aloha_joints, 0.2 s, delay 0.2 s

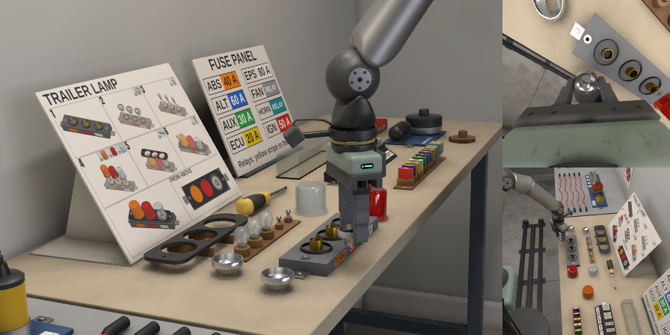R joints 48 29 -4 115 3 36 -3, 327 -360 61, 0 0 -100, -78 -63 0, 46. Torso joints 488. Camera 1404 18 425, -87 -44 -23, -44 90 -4
[0.846, 0.509, -0.063, 2.001, 0.054, 0.635, -0.057, 0.42, 0.488]

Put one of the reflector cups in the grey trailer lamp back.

[0.994, 0.523, 0.060, 1.905, -0.045, 0.716, -0.550, 0.37, 0.488]
